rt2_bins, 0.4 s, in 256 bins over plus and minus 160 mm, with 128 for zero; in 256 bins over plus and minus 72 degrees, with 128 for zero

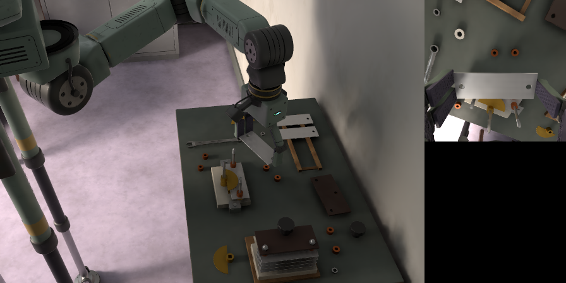R 598 -210 872, 1 0 -100, 22 -98 0, 103. Base. Camera 259 -808 1528, 26 68 -69, 93 -36 -1

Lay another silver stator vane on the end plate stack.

0 90 118 128 128 128 89 45 128 128 128
